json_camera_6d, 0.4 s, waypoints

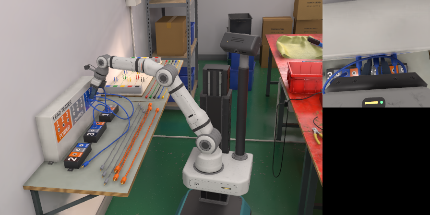R -391 -69 2028, -37 82 44, 18 -41 90, 25. Base. Camera 897, -5 -91 -41
{"arm": {"position": [-0.391, -0.069, 2.028], "rotation": [-0.911, -0.412, -0.008, 0.176, -0.406, 0.897], "gripper": 0.025}, "base": [0.000, 0.000, 0.000]}

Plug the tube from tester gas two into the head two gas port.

{"arm": {"position": [-0.379, -0.090, 2.012], "rotation": [-0.914, -0.405, 0.005, 0.184, -0.405, 0.896], "gripper": 0.025}, "base": [0.000, 0.000, 0.000]}
